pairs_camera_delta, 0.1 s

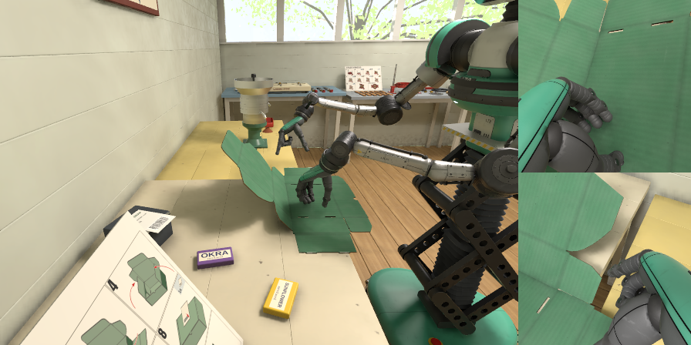R 126 -86 1131, 12 99 -9, -99 11 -7, 71, tips 16 -12 123, 15 104 124, 6 44 74, -10 40 66, -22 39 60. L 180 86 900, 9 94 32, 64 20 -74, 36, tips 15 -21 124, 21 -72 126, 4 -73 125, -12 -73 122, -27 -75 109. Base. Camera 470, -1 -92 -40

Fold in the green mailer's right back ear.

R: position x=-7 y=+16 z=+22 rotation rx=-1.3 ry=+2.9 rz=-0.5 grip=+1 thumb thumb_x=+0 thumb_y=+0 thumb_z=+0 index index_x=-1 index_y=+1 index_z=+0 middle middle_x=+0 middle_y=+0 middle_z=+0 ring ring_x=+0 ring_y=+0 ring_z=+0 little little_x=+0 little_y=+0 little_z=+1 | L: position x=-1 y=+16 z=+8 rotation rx=+0.0 ry=+0.0 rz=+0.1 grip=+1 thumb thumb_x=+1 thumb_y=+0 thumb_z=+0 index index_x=+0 index_y=+0 index_z=+0 middle middle_x=+0 middle_y=+0 middle_z=+0 ring ring_x=+0 ring_y=+0 ring_z=+0 little little_x=+0 little_y=+0 little_z=+0 | base forward=+0 left=+0 turn_left=+0.0
